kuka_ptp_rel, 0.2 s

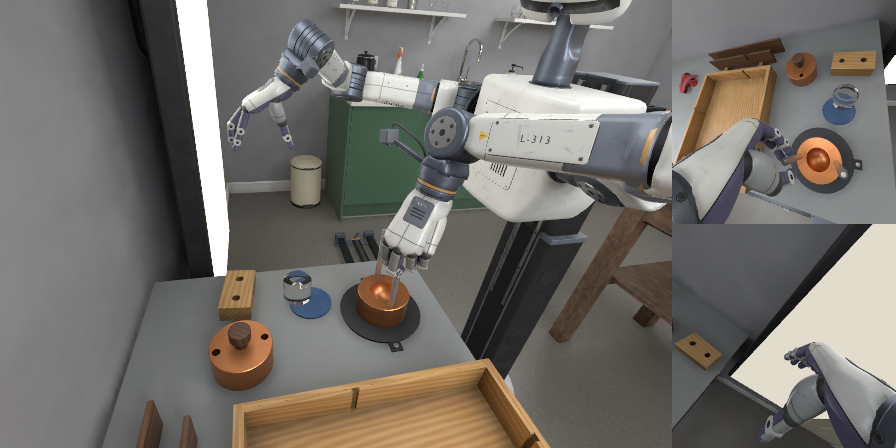R joints 92 30 -71 91 -120 91 -124, 636 -104 273, 0 0 -100, 100 0 0, 96, tips 15 -12 123, 21 106 124, 4 106 125, -13 107 122, -28 104 102. L joints 128 55 -123 131 90 -77 111, 418 203 174, -23 -29 -93, -74 -57 37, 18, tips 15 -30 124, 24 -63 125, 6 -63 125, -10 -40 66, -21 -39 59. Torso joints 679. Camera 656 618 529, -22 -81 -54, -97 22 7

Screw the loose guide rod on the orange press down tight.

R: PTP_REL {A1 0.04, A2 -0.14, A3 -0.04, A4 -0.12, A5 -0.02, A6 0.03, A7 0.00}
L: PTP_REL {A1 -0.52, A2 -0.44, A3 0.53, A4 -0.55, A5 2.68, A6 -2.35, A7 14.81}
L: GRIP(18.9)
